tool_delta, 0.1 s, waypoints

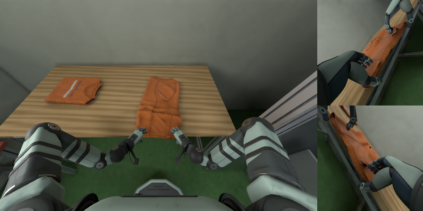R 97 687 291, -16 91 38, -37 -41 83, 49, tips 12 9 104, 18 69 105, 3 71 106, -11 70 102. L -92 674 287, 24 90 37, -46 44 -78, 48, tips 12 -9 104, 18 -70 106, 3 -70 105, -11 -70 102. Base. Head 0 52. Camera 689, 0 79 61, 100 0 0

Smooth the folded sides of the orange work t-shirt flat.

R501498500500500500499t500499500i500499500m500499499r500500500 L493501500499499500501t500501500i500500500m500500500 B500500500 E501500
